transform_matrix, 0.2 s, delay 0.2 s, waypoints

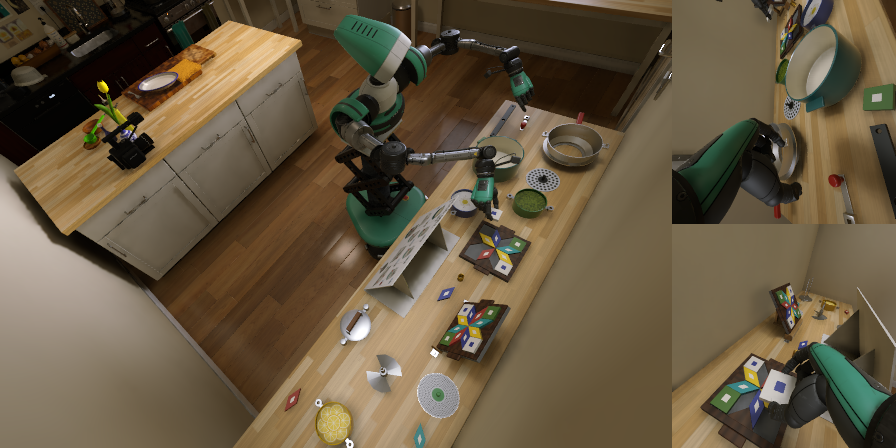R 696 -201 168, 46 -3 -89, 11 -99 10, 29, tips 15 16 124, 15 75 125, 6 45 62, -10 42 56, -22 42 51. L 539 393 176, 38 27 -89, -57 82 0, 39, tips 15 -10 124, 15 -84 125, 6 -43 74, -10 -41 66, -22 -39 59. Base. Camera 849 -991 1260, -47 32 -82, 75 63 -19
right matrix: 0.882 0.113 0.458 0.696 0.145 -0.989 -0.035 -0.201 0.449 0.097 -0.888 0.168; gripper: 0.029; thumb: 0.015 0.016 0.124; index: 0.015 0.075 0.125; middle: 0.006 0.045 0.062; ring: -0.010 0.042 0.056; little: -0.022 0.042 0.051
left matrix: -0.726 -0.575 0.378 0.539 -0.510 0.818 0.265 0.393 -0.462 -0.001 -0.887 0.176; gripper: 0.039; thumb: 0.015 -0.010 0.124; index: 0.015 -0.084 0.125; middle: 0.006 -0.043 0.074; ring: -0.010 -0.041 0.066; little: -0.022 -0.039 0.059
base: 0.000 0.000 0.000

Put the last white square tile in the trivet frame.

right matrix: 0.884 0.103 0.457 0.693 0.136 -0.990 -0.039 -0.187 0.448 0.096 -0.889 0.077; gripper: 0.014; thumb: 0.016 0.031 0.122; index: 0.017 0.060 0.122; middle: 0.006 0.045 0.063; ring: -0.010 0.041 0.057; little: -0.021 0.041 0.051
left matrix: -0.724 -0.578 0.377 0.539 -0.513 0.816 0.266 0.393 -0.462 -0.001 -0.887 0.176; middle: 0.006 -0.044 0.074; little: -0.022 -0.040 0.058
